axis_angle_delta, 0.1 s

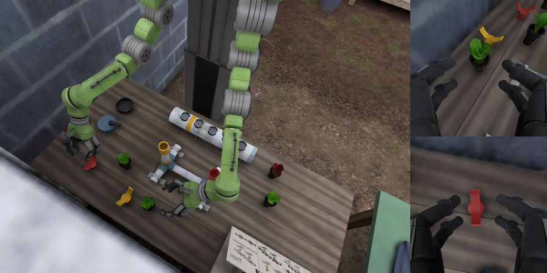R 610 -217 918, 46 9 -88, 19 -98 0, 50, tips 19 -33 147, 18 33 147, -18 33 147, -18 -33 147. L 607 187 931, 40 -69 -60, -87 -50 0, 66, tips 18 41 146, 18 -41 147, -18 -41 146, -18 41 147. Base. Camera 771 351 1825, -46 -17 -87, -47 88 8

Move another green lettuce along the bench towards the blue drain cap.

right position: 0.6 0.7 -2.4; rotation: 0.03 -0.18 0.98 0.2; gripper: 4.7; thumb: 0.0 0.2 0.0; index: 0.0 -0.2 0.0; middle: 0.0 -0.2 0.0; ring: 0.0 0.2 0.0
left position: 0.0 0.0 0.0; gripper: 6.6; thumb: 0.0 0.0 0.0; index: 0.0 0.0 0.0; middle: 0.0 0.0 0.0; ring: 0.0 0.0 0.0
base: 0.0 0.0 0.0
